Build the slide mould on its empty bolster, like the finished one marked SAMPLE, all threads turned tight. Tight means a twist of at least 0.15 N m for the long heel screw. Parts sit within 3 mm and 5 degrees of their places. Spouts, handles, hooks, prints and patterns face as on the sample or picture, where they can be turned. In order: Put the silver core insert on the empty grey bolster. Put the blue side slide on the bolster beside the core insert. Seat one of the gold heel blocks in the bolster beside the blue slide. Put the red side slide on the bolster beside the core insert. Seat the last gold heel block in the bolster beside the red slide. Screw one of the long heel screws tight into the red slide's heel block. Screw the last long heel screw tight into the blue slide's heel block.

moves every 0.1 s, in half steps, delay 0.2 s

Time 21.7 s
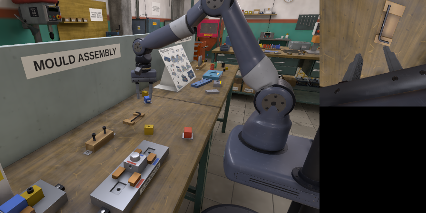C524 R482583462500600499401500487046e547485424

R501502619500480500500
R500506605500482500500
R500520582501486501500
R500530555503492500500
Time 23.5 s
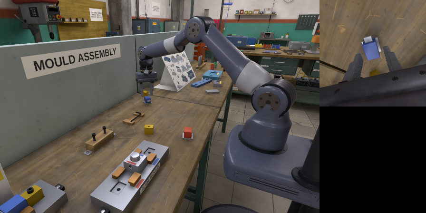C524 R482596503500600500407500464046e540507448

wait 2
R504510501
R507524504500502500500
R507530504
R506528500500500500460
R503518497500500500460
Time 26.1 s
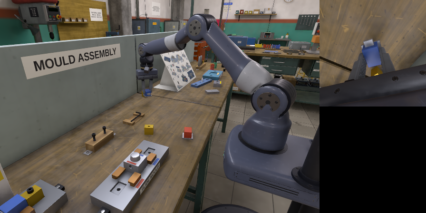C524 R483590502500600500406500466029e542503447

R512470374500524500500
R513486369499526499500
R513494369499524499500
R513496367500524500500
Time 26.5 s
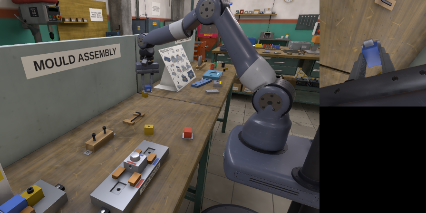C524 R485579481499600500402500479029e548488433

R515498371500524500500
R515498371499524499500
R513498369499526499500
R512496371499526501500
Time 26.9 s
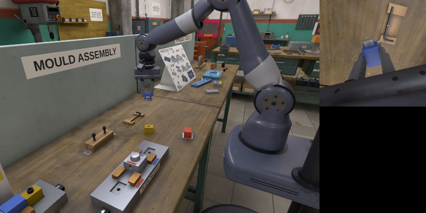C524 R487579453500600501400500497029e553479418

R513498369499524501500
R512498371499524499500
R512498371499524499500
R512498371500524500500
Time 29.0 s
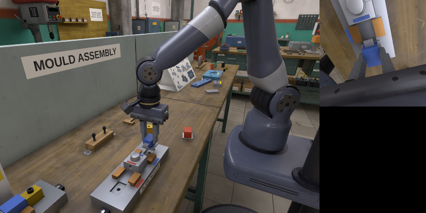C524 R492590380500600500410500543029e555475390

R501508501500502500500
R501516501
R501520501
R501518501
R498512493
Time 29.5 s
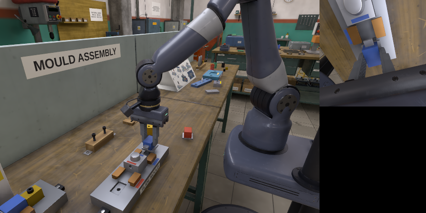C524 R492593380500600500410500544029e554476390

R495506485
R491504478
R488504472
R486504471
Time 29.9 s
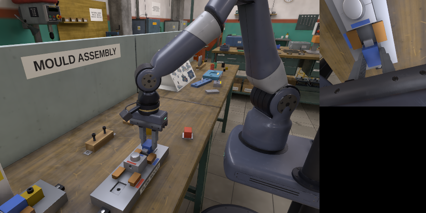C524 R491595379500600501410500544029e552477389

R488504475
R491504478497500500500
R492504482
R492504485
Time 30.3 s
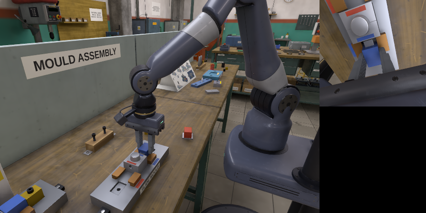C524 R489595373500600501410500544029e550479386

R494504486
hold
hold
hold
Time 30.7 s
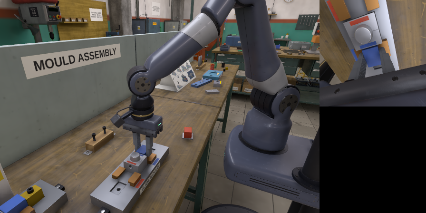C524 R487595371500600500410500544029e549479385

R499506499500500500513
hold
hold
hold
hold
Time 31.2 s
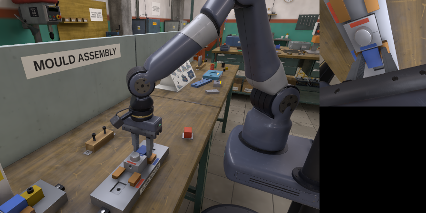C524 R487596370500600500410500544040e548480385

hold
R504486501
R504470504
R501452517499506501500
R498442537497512500500
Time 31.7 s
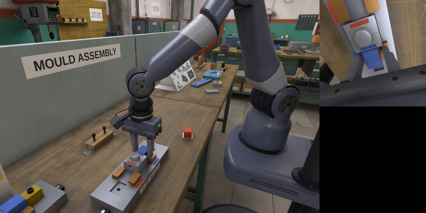C524 R487595370500600500410500544042e549479385

R496452571496526502500
R495470602494538503500
R492486619493544504500
R491496621495544506500
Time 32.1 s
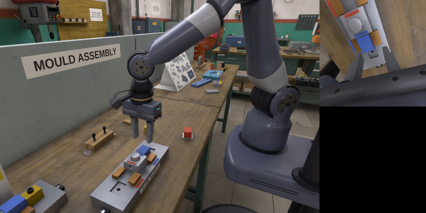C524 R486585378499600498415500553042e555476390

R491500621496544507500
R492500622496544507500
R492500622497544506500
R491498623497544506500
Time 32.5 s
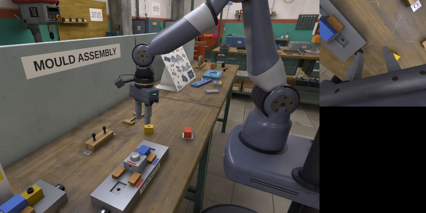C524 R484583404494600495438500578042e557474400

R490498622499544507500
R491500623499546507500
R491500626499546507500
R491500623500544508500
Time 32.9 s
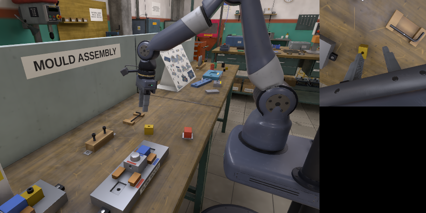C524 R483583431487599495467500594042e556476410

R491498623500544508500
R491498623500544508500
R491498626503544508500
R491498626503546508500
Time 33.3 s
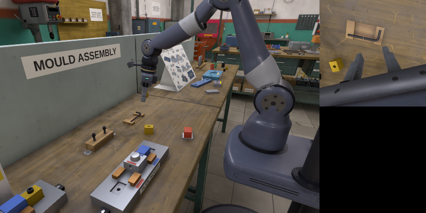C524 R481583458480598499500501600042e554480421

R491498626503546508500
R493500628504546507500
R493498628504546507500
R494498623504544507500
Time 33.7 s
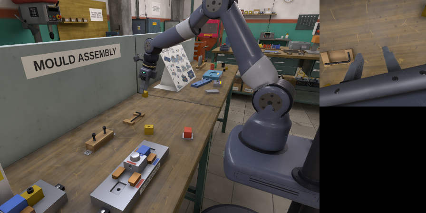C524 R479583486476597508533501594042e551486433

R494500618506542505500
R493506606506538505500
R495518581506530505500
R499528554504520504500
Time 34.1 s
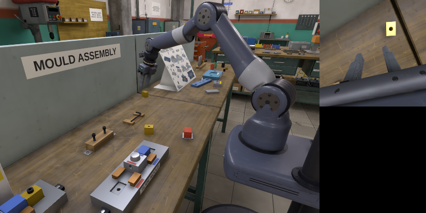C524 R478583513476595518562500578042e547497445

R498534531503512503500
R501540520503506500500
R500536508503502500500
R500528503
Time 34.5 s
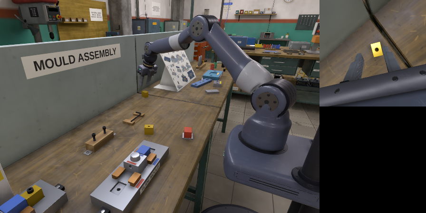C524 R477589526477594525575501566042e544506452

R501514499
hold
hold
hold
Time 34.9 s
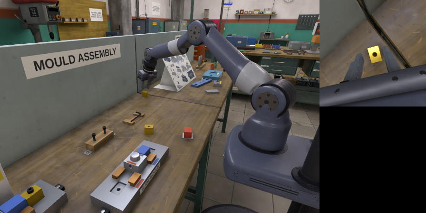C524 R477595528478594526575500566042e543509454

hold
R501498496
hold
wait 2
R506512500500502500500
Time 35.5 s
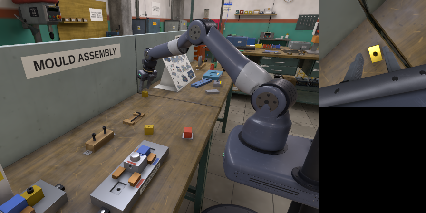C524 R477595527477594526575500566042e543509453

R507524501
R506532500
R503528500500500500460
R501518499500500500460
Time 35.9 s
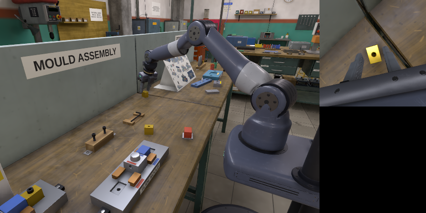C524 R477599528478594526576500565042e543510454

R501506499500500500462
R501500499
hold
hold
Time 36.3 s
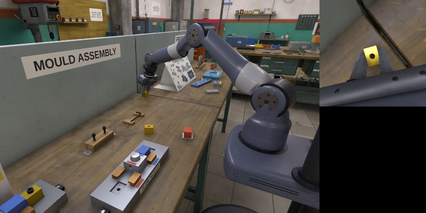C524 R478602528478594526576500565025e542511455

R501498499
R501486499
R501474499
R501464499
R503466500
R503478500
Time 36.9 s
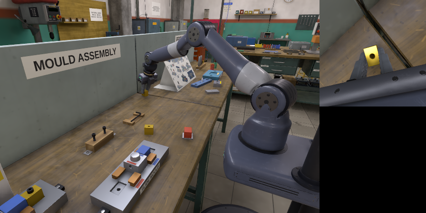C524 R477599527478594526576500565025e543511454

hold
hold
R501484499
R501466496
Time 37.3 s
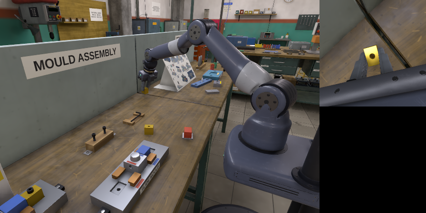C524 R478596528478594526576500565025e543509454

R502442480500494500500
R504428457500484500500
R508430422499470501500
R509448391499458501500
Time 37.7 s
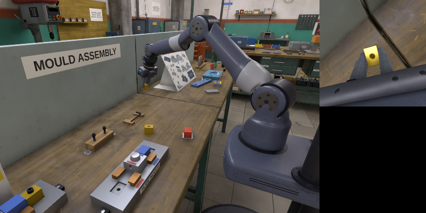C524 R478588525477594525574500568025e545505452

R512470374500452500500
R513486367500448500500
R514496362500448500500
R514498362499448501500
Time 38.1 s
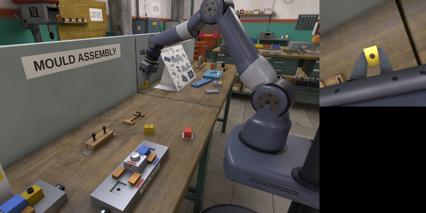C524 R479578502470594517549500587025e552490439

R514498362499448501500
R516498364500448500500
R514498362500446500500
R514498362499446499500
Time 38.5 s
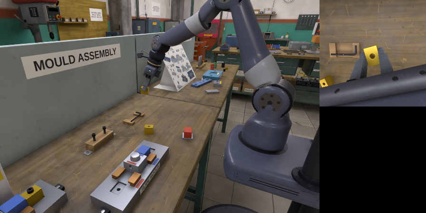C524 R482578472465594505513500599025e558479426

R516500364499448499500
R517500365497448500500
R517498365497448500500
R516498364499446501500
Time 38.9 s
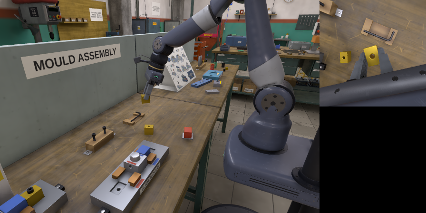C524 R484578443467594492474499597025e563474415

R517498365500446500500
R517498365500448500500
R516498367497448500500
R517498368497448500500
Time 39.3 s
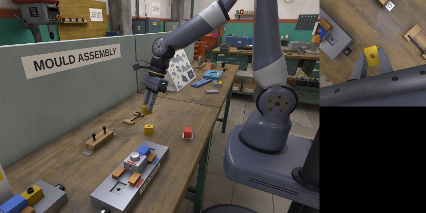C524 R488578414473594480439499579025e567471406

R515500385500454500500
R514506403500462500500
R511520433497474500500
R506530459497484500500
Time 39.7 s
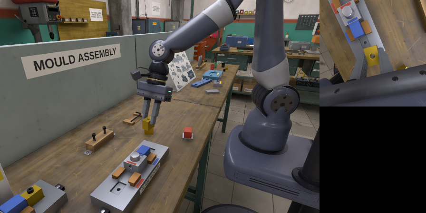C524 R491578387481594472415499553025e568470399

R502528483
R501520496500498500500
hold
hold
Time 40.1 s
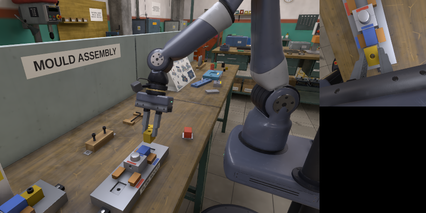C524 R492584379485594469410500544025e564471397

R501498501
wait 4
R502498504
hold
hold
hold
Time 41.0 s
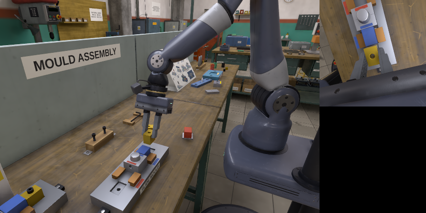C524 R491585380484594469410500544025e563472397

R501508501
R500518500
R500528500
R500532500
R501530501
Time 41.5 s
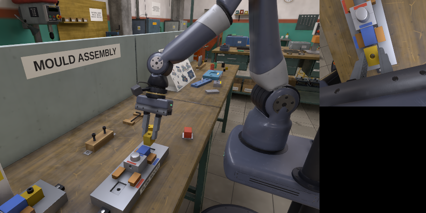C524 R491587380485594469410500544025e561472397

R503524500
R503516500
R501508501
R501506501
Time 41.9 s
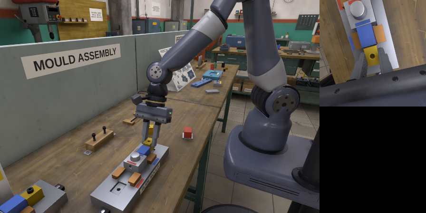C524 R491594379485594469410500544025e556475397

R499506501
R500506500
R500504503
hold
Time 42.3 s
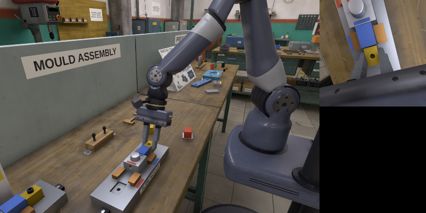C524 R491596379485594469410500544025e554475397

hold
R500506503501500499512
hold
hold
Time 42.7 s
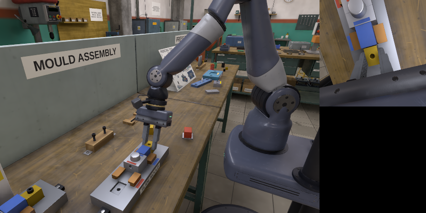C524 R491596379485594469410500544025e554475397

hold
R503498500
hold
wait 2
R501486501
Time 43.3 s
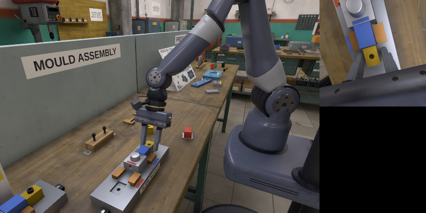C524 R491597379485594470410500544037e554476397

R503470503
R513450512503498500500
R529440525507494498509
R557448551513486495500
R581464574518480492500
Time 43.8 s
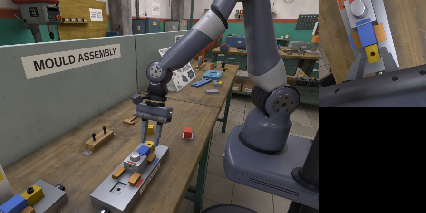C524 R492591380485594470410500543037e559473397

R595482586522478491500
R596496588525478491500
R590506585524478492500
R582510577522480494500
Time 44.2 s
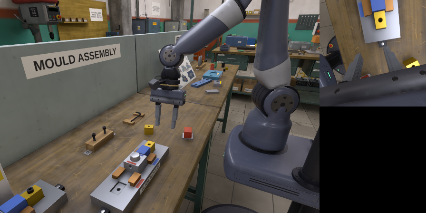C524 R507583394493598481405499531046e574468399

R563520559518484495500
R542532540514488497500
R526542525
R516544515504496498500
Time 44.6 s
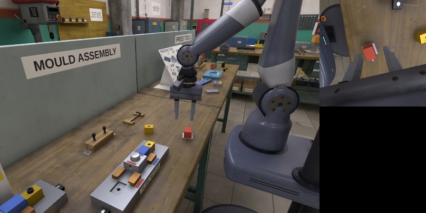C524 R524585410499600496402500517046e584466399

R509538508
R504528504
R501514501
hold
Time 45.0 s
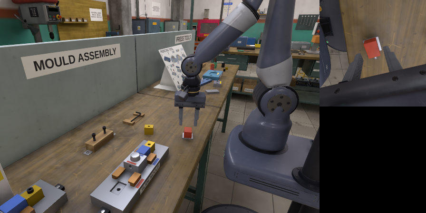C524 R528594413500600499401500514046e578467401

hold
hold
R501512501
R501526501
R501530501
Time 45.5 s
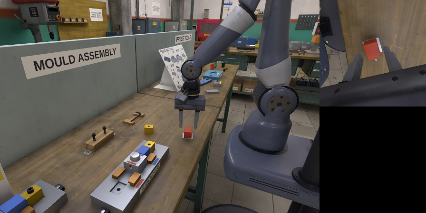C524 R528596413500600500401500514046e576468401

R501528501500500500460
R503518500501500501460
R501508501501500501460
R501502501500500500463
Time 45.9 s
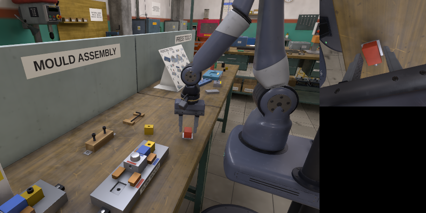C524 R529602413500600500401500514046e570470403

hold
hold
R500498500
R500488500
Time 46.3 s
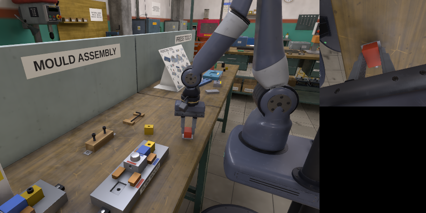C524 R529603413500600500401500514029e569470403

R501474501
R501468501
R501468501
R500480500
hold
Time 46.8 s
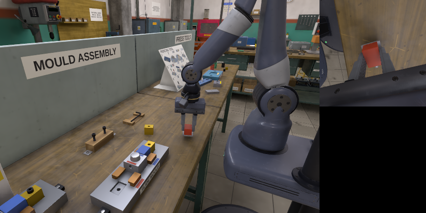C524 R529599413500600500401500514029e573469402

hold
R501498501
R501496501
R501484501
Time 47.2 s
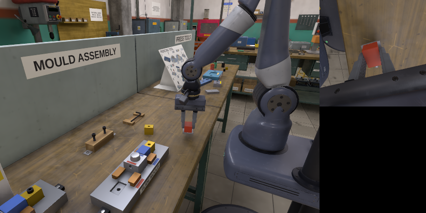C524 R529596413500600500401500514029e576468401

R499470499
R491448486500502500500
R478432468500504500500
R457436440500506500500
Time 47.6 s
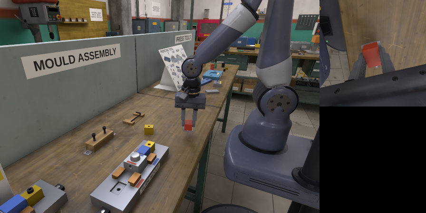C524 R529593413500600500401500514029e579467401

R437450418500510500500
R426470403500512500500
R423484398499514501500
R422494396499514501500
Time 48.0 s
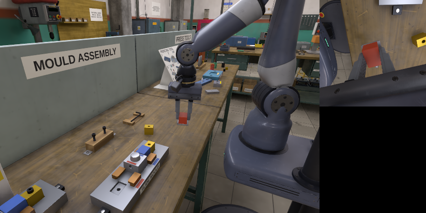C524 R520580402500600501402500518029e584466397

R422498399499512501500
R421500398499512501500
R422500399500514500500
R421500398500514500500
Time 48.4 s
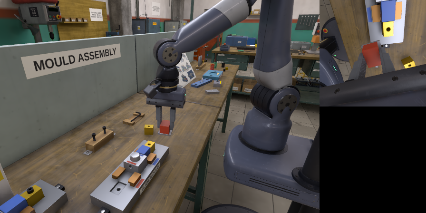C524 R503578379500600501404499528029e570469391

R422500396499512501500
R428502405499512501500
R435508414499512501500
R449520435499508501500
